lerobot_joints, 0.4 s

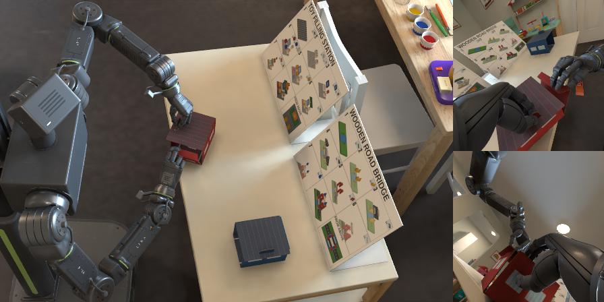R joints 15 13 -56 98 -23 22 46, 381 177 64, 29 92 -28, 8 26 96, 32, tips 12 17 104, 20 62 105, 5 61 105, -8 34 55, -17 33 50. L joints 107 93 -115 132 87 -48 17, 386 271 99, -13 -18 -97, -90 44 4, 0, tips 13 -31 104, 20 -41 104, 3 -39 104, -10 -37 101, -24 -40 92. Torso joints 600. Base. Camera 437 -871 1680, 6 55 -83, 100 0 7
{"right_j1.pos": 15.2, "right_j2.pos": 12.7, "right_j3.pos": -56.4, "right_j4.pos": 97.6, "right_j5.pos": -22.8, "right_j6.pos": 21.7, "right_j7.pos": 46.0, "right_grip.pos": 40, "right_thumb_x.pos": 12.3, "right_thumb_y.pos": 17.0, "right_thumb_z.pos": 104.1, "right_index_x.pos": 20.2, "right_index_y.pos": 61.6, "right_index_z.pos": 105.1, "right_middle_x.pos": 5.3, "right_middle_y.pos": 61.4, "right_middle_z.pos": 105.4, "right_ring_x.pos": -8.1, "right_ring_y.pos": 33.9, "right_ring_z.pos": 55.2, "right_little_x.pos": -17.5, "right_little_y.pos": 32.8, "right_little_z.pos": 49.7, "left_j1.pos": 107.2, "left_j2.pos": 92.8, "left_j3.pos": -114.8, "left_j4.pos": 132.0, "left_j5.pos": 86.9, "left_j6.pos": -48.4, "left_j7.pos": 17.1, "left_grip.pos": 0, "left_thumb_x.pos": 13.4, "left_thumb_y.pos": -31.1, "left_thumb_z.pos": 103.8, "left_index_x.pos": 19.6, "left_index_y.pos": -40.5, "left_index_z.pos": 103.9, "left_middle_x.pos": 3.5, "left_middle_y.pos": -39.2, "left_middle_z.pos": 104.0, "left_ring_x.pos": -9.9, "left_ring_y.pos": -37.3, "left_ring_z.pos": 101.3, "left_little_x.pos": -23.7, "left_little_y.pos": -40.3, "left_little_z.pos": 92.1, "t1.pos": 600.3, "forward.pos": 0.0, "left.pos": 0.0, "turn_left.pos": 0.0}

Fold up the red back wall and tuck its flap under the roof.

{"right_j1.pos": 16.4, "right_j2.pos": 10.3, "right_j3.pos": -56.7, "right_j4.pos": 94.7, "right_j5.pos": -22.7, "right_j6.pos": 22.6, "right_j7.pos": 45.8, "right_grip.pos": 37, "right_thumb_x.pos": 12.5, "right_thumb_y.pos": 16.4, "right_thumb_z.pos": 104.9, "right_index_x.pos": 20.0, "right_index_y.pos": 60.2, "right_index_z.pos": 105.0, "right_middle_x.pos": 5.2, "right_middle_y.pos": 59.7, "right_middle_z.pos": 104.5, "right_ring_x.pos": -8.1, "right_ring_y.pos": 33.9, "right_ring_z.pos": 55.3, "right_little_x.pos": -17.3, "right_little_y.pos": 32.8, "right_little_z.pos": 49.8, "left_j1.pos": 107.0, "left_j2.pos": 92.7, "left_j3.pos": -115.1, "left_j4.pos": 131.8, "left_j5.pos": 87.0, "left_j6.pos": -48.0, "left_j7.pos": 17.1, "left_grip.pos": 0, "left_thumb_x.pos": 14.2, "left_thumb_y.pos": -56.8, "left_thumb_z.pos": 91.4, "left_index_x.pos": 16.8, "left_index_y.pos": -34.6, "left_index_z.pos": 100.9, "left_middle_x.pos": 4.3, "left_middle_y.pos": -34.3, "left_middle_z.pos": 101.2, "left_ring_x.pos": -9.9, "left_ring_y.pos": -37.8, "left_ring_z.pos": 101.1, "left_little_x.pos": -23.6, "left_little_y.pos": -40.3, "left_little_z.pos": 92.1, "t1.pos": 600.0, "forward.pos": -0.1, "left.pos": 0.1, "turn_left.pos": 0.0}
